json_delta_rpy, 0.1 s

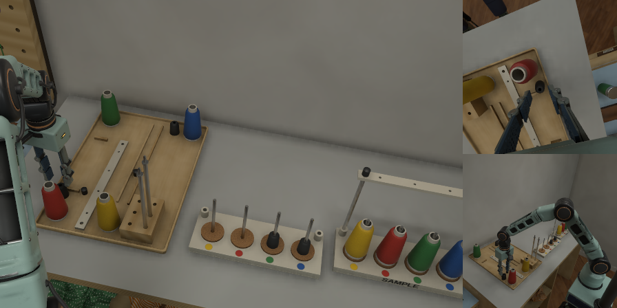R 508 228 84, -1 -1 -100, 8 100 -1, 43. Base. Camera -209 -309 1028, 69 10 -72, 20 -98 6

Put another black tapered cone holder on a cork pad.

{"arm": {"position": {"x": 0.1, "y": 0.1, "z": -7.1}}}
